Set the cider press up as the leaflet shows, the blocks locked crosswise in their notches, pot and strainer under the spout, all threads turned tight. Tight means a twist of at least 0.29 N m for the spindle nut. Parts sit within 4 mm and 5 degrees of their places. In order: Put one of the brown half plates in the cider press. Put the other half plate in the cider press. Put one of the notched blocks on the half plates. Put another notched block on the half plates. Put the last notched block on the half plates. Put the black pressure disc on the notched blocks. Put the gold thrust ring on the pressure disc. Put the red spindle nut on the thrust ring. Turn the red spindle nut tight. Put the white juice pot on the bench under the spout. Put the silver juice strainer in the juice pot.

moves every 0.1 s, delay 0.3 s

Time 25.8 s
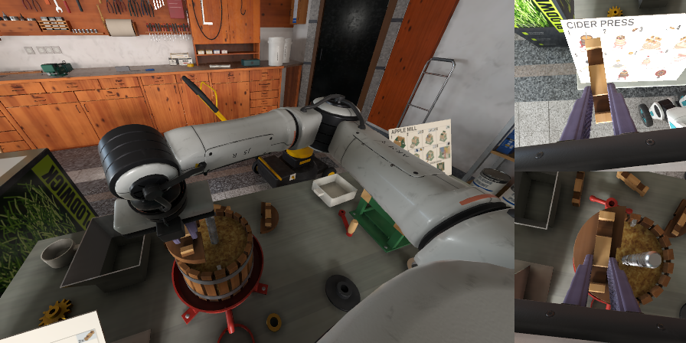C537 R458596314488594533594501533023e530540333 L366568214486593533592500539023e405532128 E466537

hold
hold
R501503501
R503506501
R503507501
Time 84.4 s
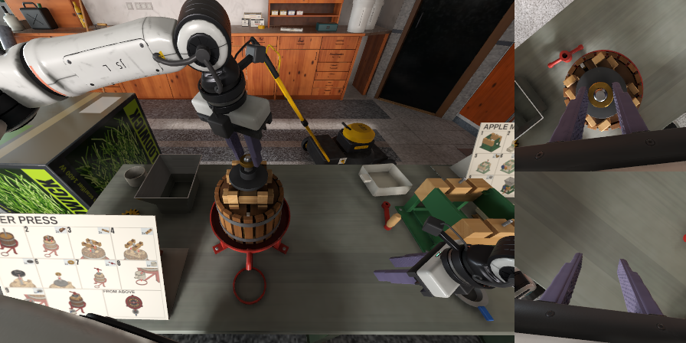C544 R582640296483594530587500549056e629550215 L492580338516595527586500449039e407529313 E515544

hold
hold
L500500500
hold
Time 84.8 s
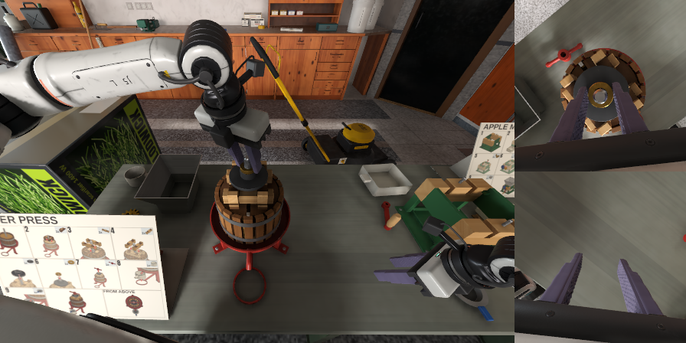C544 R582640296483594530587500549056e629550215 L492584338516595527586500449039e407531313 E515544

hold
hold
L500500500500500500515
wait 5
L500497500
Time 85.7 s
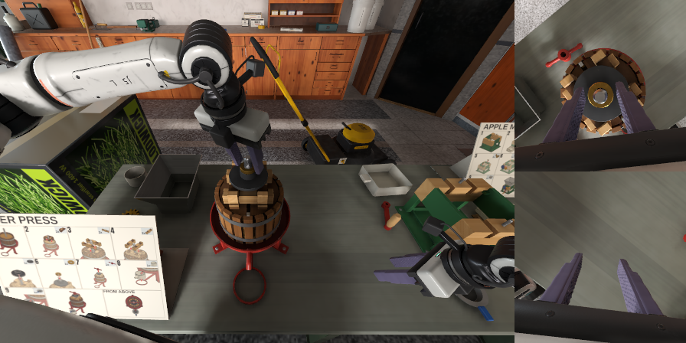C544 R582640296483594530587500549056e629550215 L492584338516595527586500449054e407531313 E515544

L500488500
L500477500
L499469501500499500500
L494467505
L485472513501498500500
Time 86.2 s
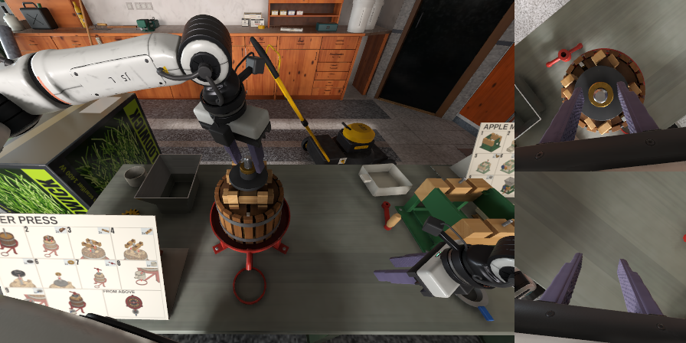C544 R582640296483594530587500549056e629550215 L492582338516595527586500449054e407530313 E515544

L475481520501497500500
L467490525501497499500
L463497528501497499500
L462502529501497500500
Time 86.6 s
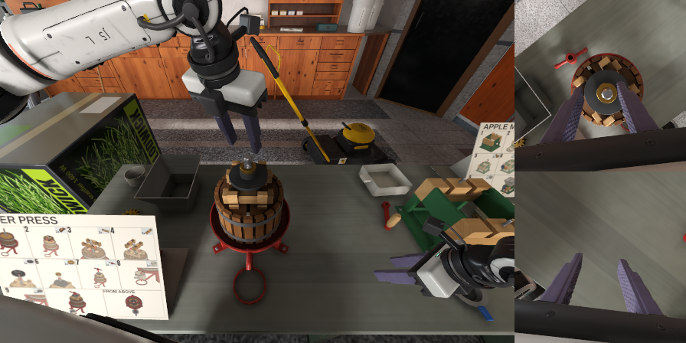C544 R582640296483594530587500549056e629550215 L488568341516595528587500450054e406525311 E515544

L467502526501497500500
L475501520
L483499513500498500500
L492499506
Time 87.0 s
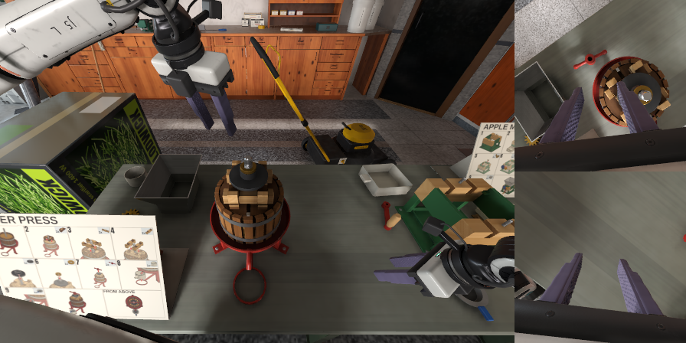C544 R582640296483594530587500549056e629550215 L473566353516594530589500454054e396528307 E515544

L498500501
L500500500501500501500
hold
hold
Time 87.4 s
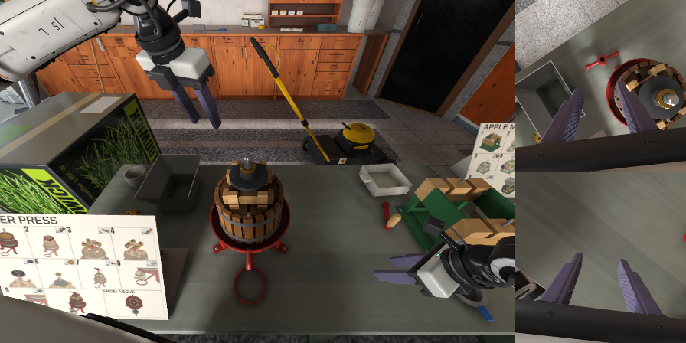C544 R582640296483594530587500549056e629550215 L465566359515594530590499457054e393529305 E515544

B500500497
B500500485
B500500468
R501500499 L502500500 B501500452
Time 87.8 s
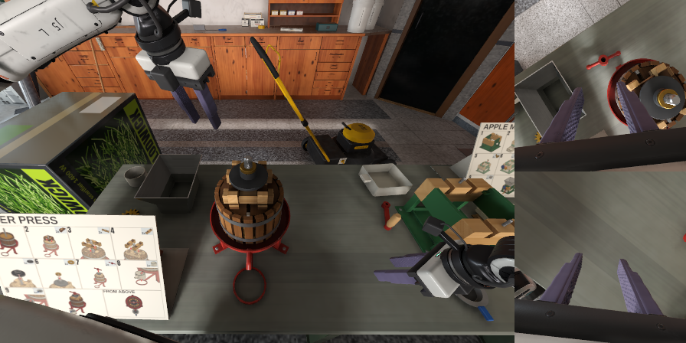C544 R582640296483594530587500549056e629550215 L465566359515594531590500457054e393529305 E515544

B501500442
L502500500 B500500440
B500500447
B500500459
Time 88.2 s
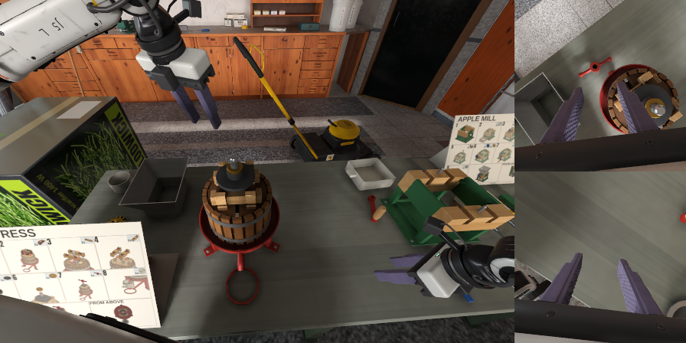C544 R582640296483594530587500549056e629550215 L465566359515594531590500457054e393529305 E515544

L498500500 B500500476
hold
R499500501 L498500500
hold
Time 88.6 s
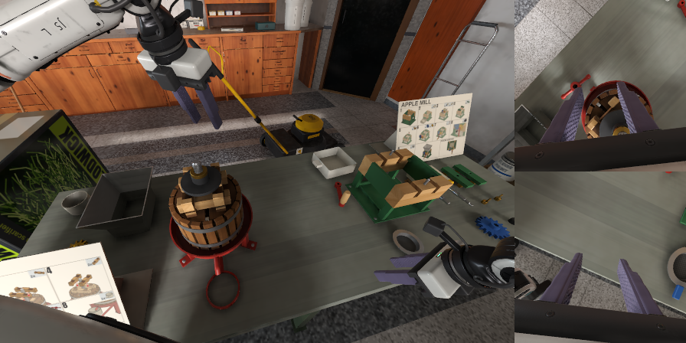C544 R582640296483594530587500549056e629550215 L466566359514594531590500457054e393529306 E515544

hold
hold
R501489500500501500482 L495511504499503501514
R505479501 L489524509498507502500
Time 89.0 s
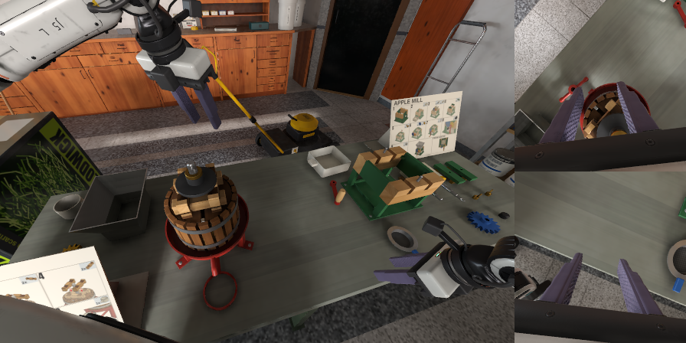C544 R582640296483594530587500549056e629550215 L465566359515594531590500457054e393529305 E515544

R516478504501503501500 L484535514497511502500
R528482507501505501500 L481540517496515502500
R539489510501505500500 L479542519495517503500
R545496512501506500500 L478542519495517504500
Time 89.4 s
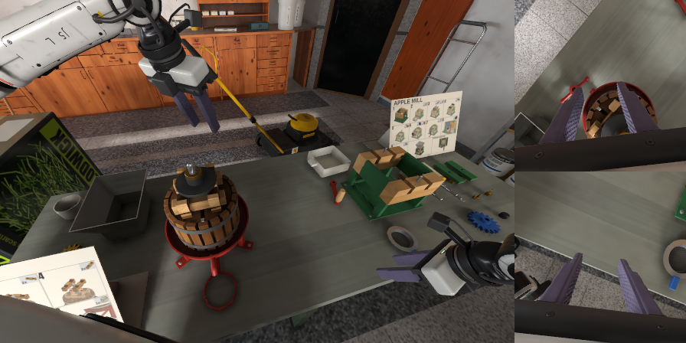C544 R583635296484594530588500548056e629549214 L463571361515595529588501452054e392531305 E515544

R547504513501507501500 L478542517496517504500
R546509513501507501500 L478542516497517504500
R544514514502507500500 L478542513497517505500
R541519514502507500500 L480543511497517505500
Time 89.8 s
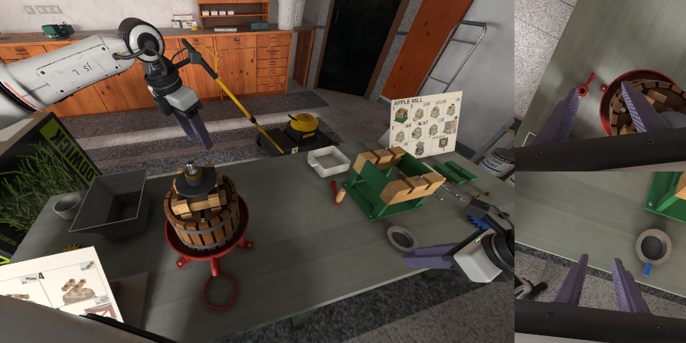C544 R599630300485593533591500540038e629546209 L454590369516597518574500432068e391538305 E515544

R533525513501506500500 L482544508497517505500
R524529512501505499500 L483546506498517505500
R512528509501504499500e498506515 L485547504499517506500
R503522505e498505511 L487549502499517506500
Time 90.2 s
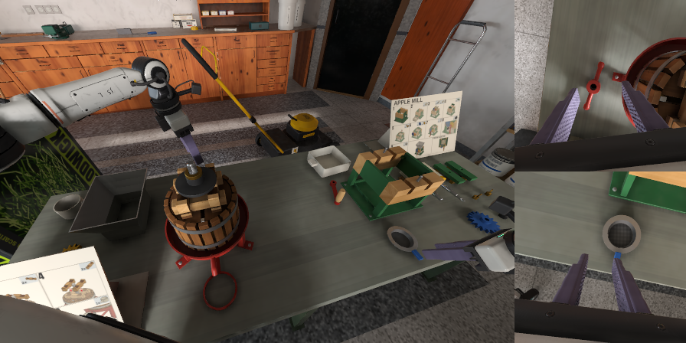C544 R618636306487592536595501531038e629548211 L445609375513599508553500415068e395545307 E515544

R500511503 L491549501499517506500
R500504500500501500500 L494548501499515505500
L497540501499511504500
L498529500500507503500
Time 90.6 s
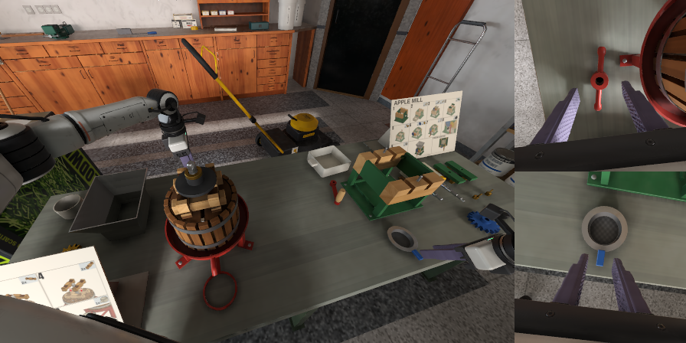C544 R625648310490592538597501525038e628552217 L438630377506600502529500404068e400552309 E515544

L499514500
hold
L500500500
hold
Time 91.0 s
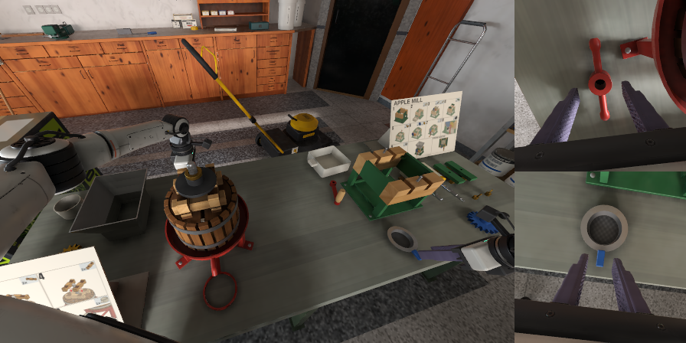C544 R625649310490592538597501525038e628553218 L436648377500600500511500401068e407560311 E515544

R500502501 L500501500
R500512503 L500507500
R499523505 L500515499
R499526505 L501520499
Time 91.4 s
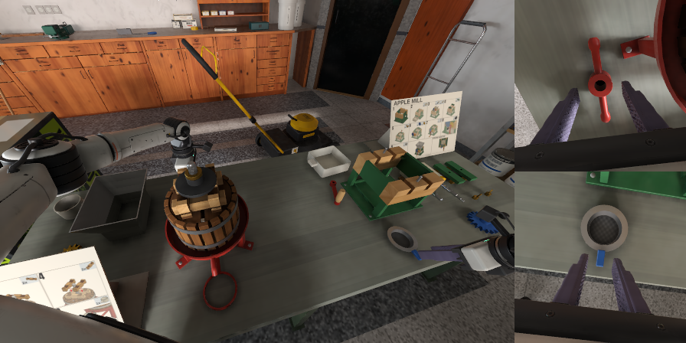C544 R625649310490592538597501525038e628553218 L436649377500600500511500401068e407560311 E515544

R499523503 L501521500
R500513502501501499500 L500519499
R500504501 L500515500
R500500500500500500500 L500508500
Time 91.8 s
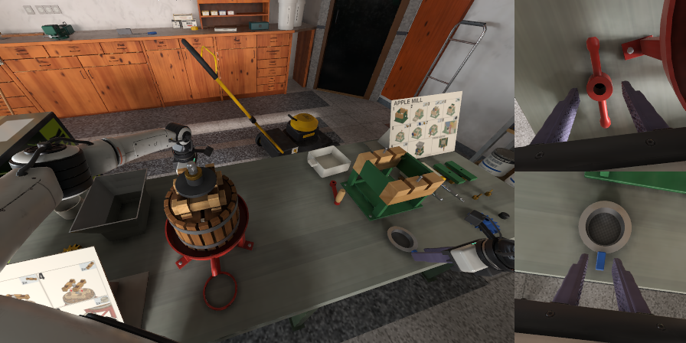C544 R624657312490592538597501525038e627556222 L436654377500600500511500401068e409563311 E515544

hold
R500500500
hold
hold
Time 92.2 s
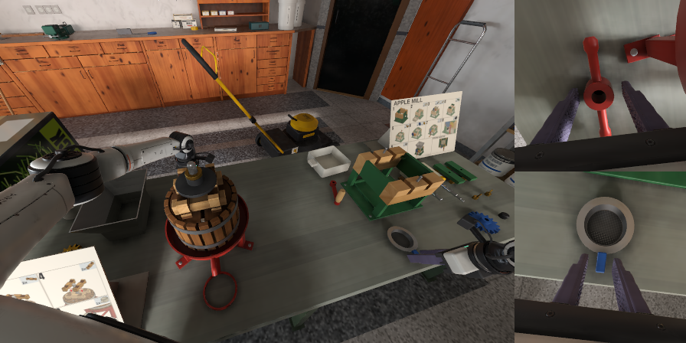C544 R624660312491592538597500524038e626558223 L436661377500600500511500401068e412566311 E515544

hold
R500500500500500500462 L500500500500500500460
L500500500500500500460
L500500500500500500460
hold
L500500500500500500460
